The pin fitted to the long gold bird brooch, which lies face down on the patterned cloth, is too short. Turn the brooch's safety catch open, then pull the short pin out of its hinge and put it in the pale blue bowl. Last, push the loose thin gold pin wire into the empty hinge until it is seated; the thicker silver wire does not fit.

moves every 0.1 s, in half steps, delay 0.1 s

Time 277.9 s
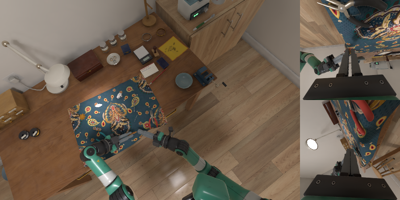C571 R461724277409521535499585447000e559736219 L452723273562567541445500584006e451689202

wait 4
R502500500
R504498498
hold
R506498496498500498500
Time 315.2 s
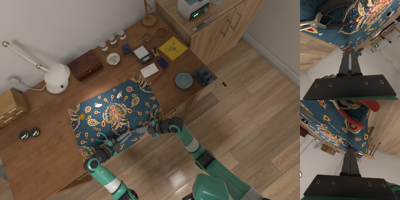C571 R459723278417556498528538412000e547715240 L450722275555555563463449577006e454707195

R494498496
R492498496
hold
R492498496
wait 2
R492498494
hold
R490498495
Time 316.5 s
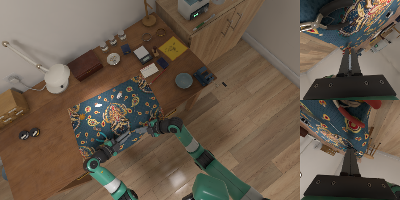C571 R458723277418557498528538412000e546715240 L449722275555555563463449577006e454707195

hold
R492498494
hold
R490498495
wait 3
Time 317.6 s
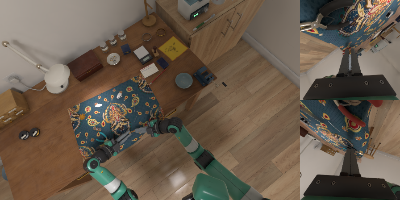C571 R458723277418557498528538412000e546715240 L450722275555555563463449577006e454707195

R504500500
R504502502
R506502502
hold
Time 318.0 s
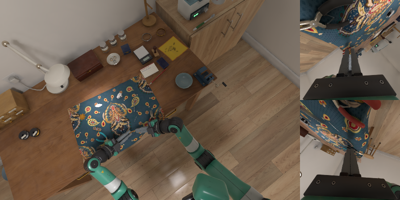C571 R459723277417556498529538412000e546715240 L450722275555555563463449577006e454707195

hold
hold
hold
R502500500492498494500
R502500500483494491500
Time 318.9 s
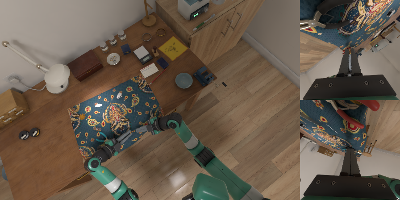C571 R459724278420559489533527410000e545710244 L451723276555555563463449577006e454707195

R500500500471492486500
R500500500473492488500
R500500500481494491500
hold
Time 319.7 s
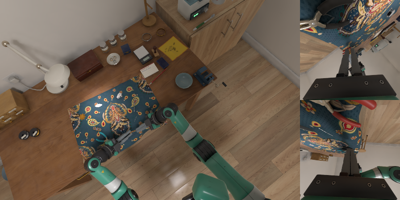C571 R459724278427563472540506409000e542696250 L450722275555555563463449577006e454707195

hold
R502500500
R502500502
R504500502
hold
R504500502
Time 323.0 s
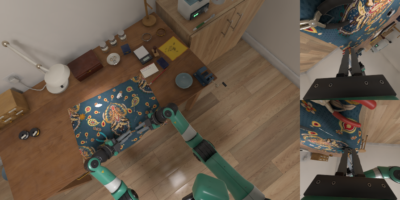C571 R459723278427563472540506409012e542696250 L450722275555555563463449577006e454707195

R510504505 L500500500498500500500
R510504505508502504500 L500500500494498498500
R508504504517506509500 L500500500490498497500
R504502502525508513500 L502500498486496493500
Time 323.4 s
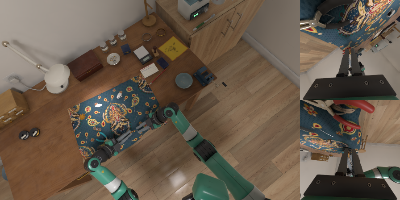C571 R461724278427563472540506409012e543697250 L450723275555555562463449578006e454707195

R502502500531510514500 L502502498484494493500
R500500500533510516500 L500502498481494491500
R500500500537510518500 L500502498479494491500
R500500500539510520500 L500500498479494489500
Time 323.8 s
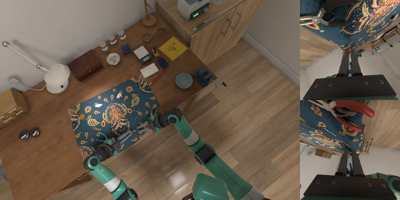C571 R461724279422561485535522409012e546708246 L451723275556558559459457581006e454705196

R500500500541512520500 L500502498477494489500
R502500500541512520500 L500502498477492489500
R500500500541512522500 L500502498477492489500
R500498500541512522500 L502500498477492489500
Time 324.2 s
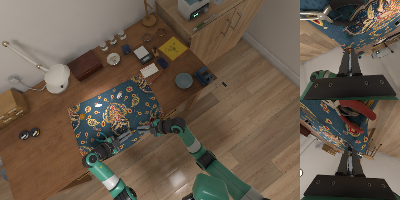C571 R461724279416554502526544414012e549719238 L451723275557562554454469583006e453700198

R500498500541512522500 L502500498477494489500
R500498500541512520500 L500500498477494489500
R500500500539512520500 L500500498477494489500
R500498500539512518500 L500500498477494491500
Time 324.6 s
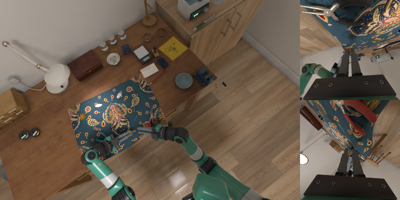C571 R461724279411542519515565425012e553728230 L451723275559565549450482585006e452695200

R500498500537512518500 L500500498479494491500
R500498500535510516500 L500500500482494493500
R500500500529508514500 L500500498484494493500
R500500500521506511500
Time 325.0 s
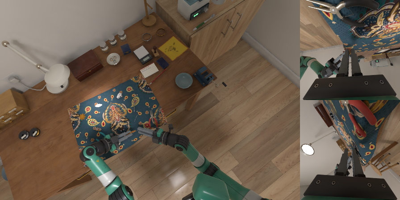C571 R461724279410529531504579439012e557734223 L451723274561567543446494584006e451687203

hold
R500500500
hold
hold
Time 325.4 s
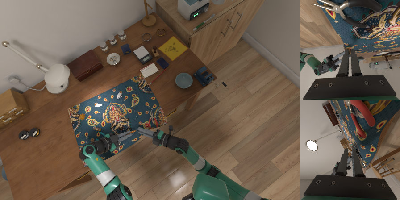C571 R461724279409522536499584446012e559736220 L451723274561568541445499583006e451683203

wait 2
R498500498
R496498498
R494498498
R494498498
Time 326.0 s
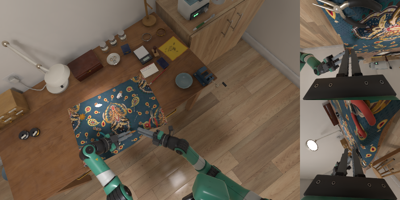C571 R461724279409522536499584446012e559736220 L451723274561568541445499583006e451683203

hold
hold
hold
R500500500500500500488
hold
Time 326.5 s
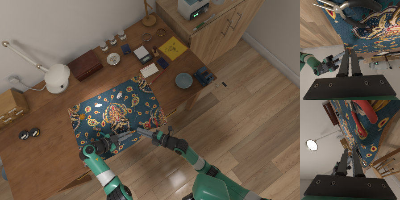C571 R460724278409522536499584446012e558736220 L451723274561568541445499583006e451683203

hold
hold
hold
hold
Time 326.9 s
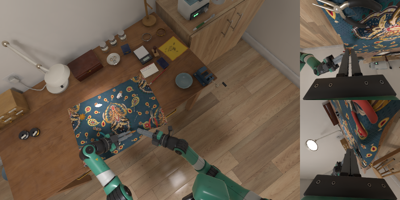C571 R460724278409522536499584446000e558736220 L451723274561568541445500583006e451683203

hold
hold
L500500500500500498500
hold
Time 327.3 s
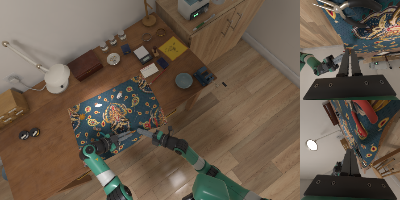C571 R460724278409522536499584446000e558736220 L451723274561568541445500583006e451683203

hold
L500500500500500500500
hold
hold
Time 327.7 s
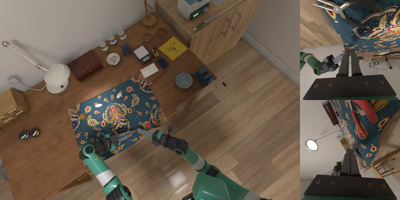C571 R460724278409522536499584446000e558736220 L451723274562567541445500583006e450682203

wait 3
R498498500
hold
R498500498
R498500498
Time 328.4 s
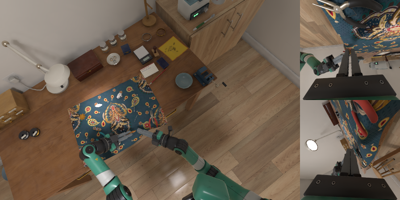C571 R460724278409522536499584446000e558735220 L451723274562567541445500583006e451682203

R498500498
R498500498
R496498498
hold
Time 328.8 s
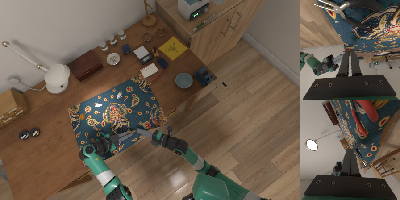C571 R460724278409522536499584446000e558735220 L451723274562567541445500583006e451682203

hold
L502500502
hold
hold
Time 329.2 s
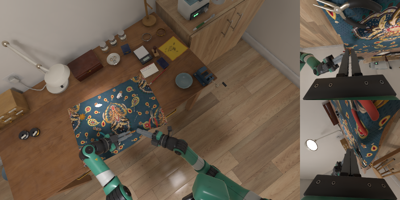C571 R460723278409522536499584446000e558735220 L451723274562567541445500583006e450682203

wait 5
R500500500
hold
R500502500
hold
hold
hold
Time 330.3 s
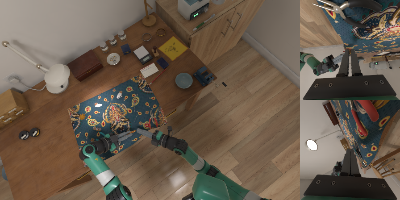C571 R460724278409522536499584446000e558735220 L451723274562567541445500583006e450682203

R498500498
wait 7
R500500500502498498500
hold
hold
R500500502
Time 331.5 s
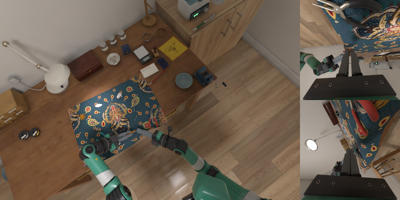C571 R460724278409522536500585447000e558735220 L451723274562567541445500583006e451682203

hold
R500500500
hold
hold
hold
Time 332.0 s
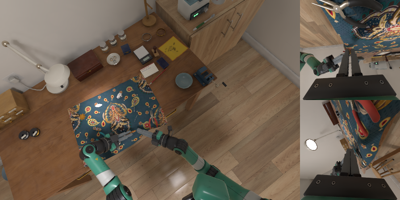C571 R460724278409522536500585447000e558735220 L451723274562567541445500583006e451682203

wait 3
R498500500
R498500498
hold
R498500498
hold
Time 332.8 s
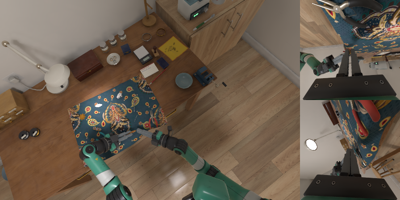C571 R460723278409522536500585447000e558735220 L451723274562567541445500583006e451682203

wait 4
R498500498
hold
hold
R498500498
R498498498
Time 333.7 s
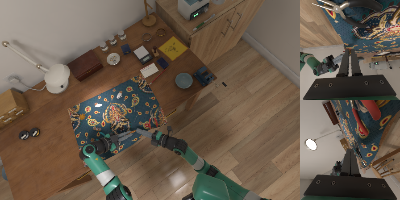C571 R459723278409522536500585447000e557735220 L451723274562567541445500583006e451682203

hold
R498498498
hold
R498500498
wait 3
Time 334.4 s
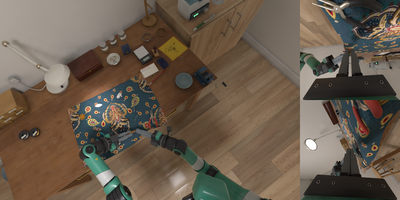C571 R459723278409522536500585447000e557735220 L451723274562567541445500583006e451682203

hold
R500500500
hold
hold
R498500498
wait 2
R498500498
R498498498
hold
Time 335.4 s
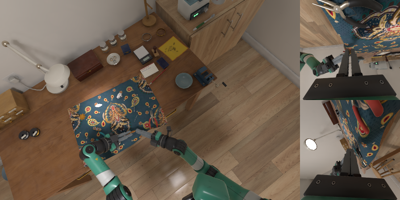C571 R458723278409522536500585447000e557735220 L451723274562567541445500583006e451682203

R498498498
R498500498
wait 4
R500500500
hold
hold
R502500500
hold
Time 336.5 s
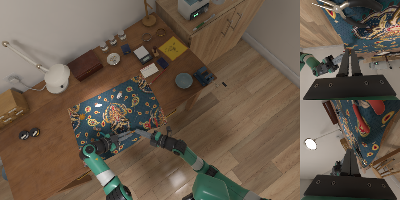C571 R458723277409522536500585447000e557735220 L451723274562567541445500583006e451682203

R504502502
hold
R504502502
hold
R504500502
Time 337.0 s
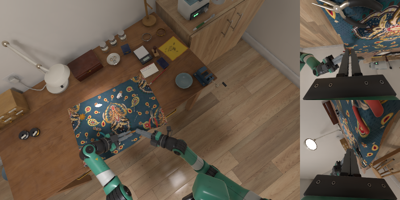C571 R459723278409522536500585447000e557735220 L451723274562567541445500583006e451682203

R504500502
hold
hold
R502502500
hold
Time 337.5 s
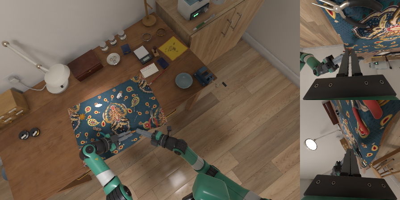C571 R459723278409522536500585447000e557735220 L451723274562567541445500583006e451682203

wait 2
R502500500
hold
R504500502
hold
R504502502
hold
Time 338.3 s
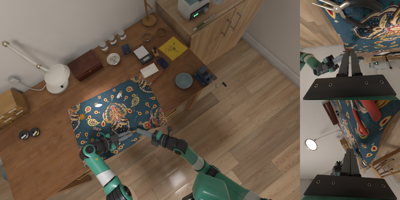C571 R460723278409522536500585447000e558735220 L451723274562567541445500583006e451682203

hold
R502500500
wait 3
R502500500
hold
R502500502
R504502502
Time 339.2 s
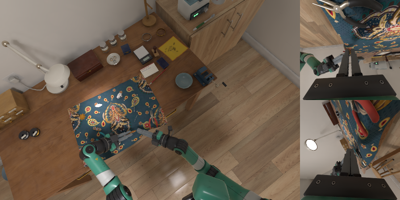C571 R460724278409522536500585447000e558735220 L451723274562567541445500583006e451682203

hold
hold
R502500500
R502500500
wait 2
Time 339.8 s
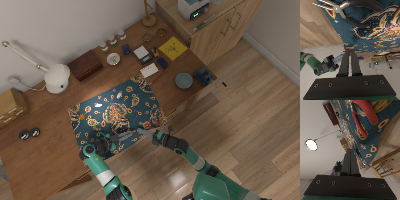C571 R461724279409522536500585447000e558736220 L451723274562567541445500583006e451682203

hold
R502500498
R504498498
R506498496500498498500
R508498494492496494500 L500500500504502502500
R508498494483494491500 L500500500510502505500
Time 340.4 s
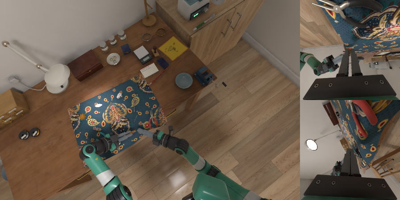C571 R461724278409523536500585447000e559736220 L451723274562567541445500583006e451682203

R506496496475492487500 L498500502514504507500
R504498498469492486500 L500500500516506507500
R502500500465490484500 L500500502519506509500
R500502500463490482500 L500500502521506509500
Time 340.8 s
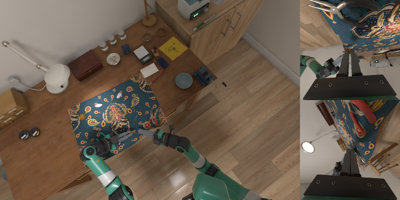C571 R462723277410531530507579439000e557734223 L451723274560567544446493584006e451688202

R500502500461488480500 L500498502523506509500
R500502500461488480500 L500498500523506509500
R500500498459486480500 L500498500523508511500
R500500500459488480500 L500500502523508511500
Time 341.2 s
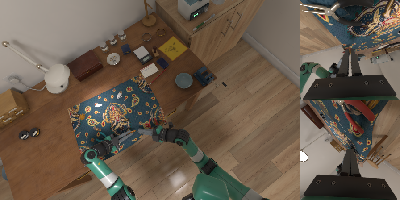C571 R462724277412544517517564425000e553728231 L451723275559564549450481584006e452695200

R500500500457488479500 L500500502523508511500
R500500500459488478500 L500500502523506511500
R500500500459488480500 L500498502523506511500
R500500500461488480500 L500498502523506511500
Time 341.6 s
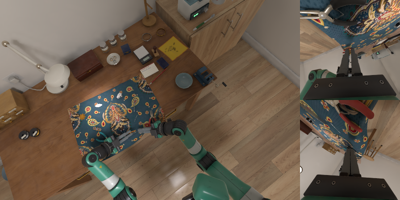C571 R462724278416555500528543414000e549719239 L451723275557561555455468583006e453700198

R500500500461488482500 L498498502521506509500
R500500502463488482500 L498498502521506509500
R498498502467490484500 L500498502519506509500
R498498502471490486500 L500498500517506509500
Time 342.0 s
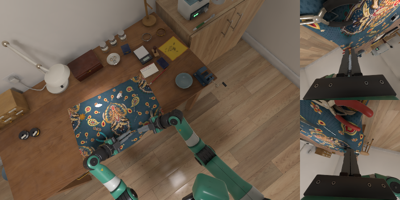C571 R462724278423561482537521410000e546707246 L451723275556558560459457580006e454705196

R500498500479494489500 L500500500512504505500
hold
hold
hold
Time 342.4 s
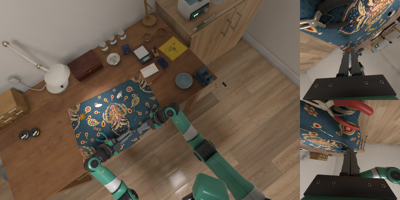C571 R462724278427562471542507409000e544697251 L450722275555555563463449578006e454707195

hold
hold
R498500502
hold
R498498502502500498500
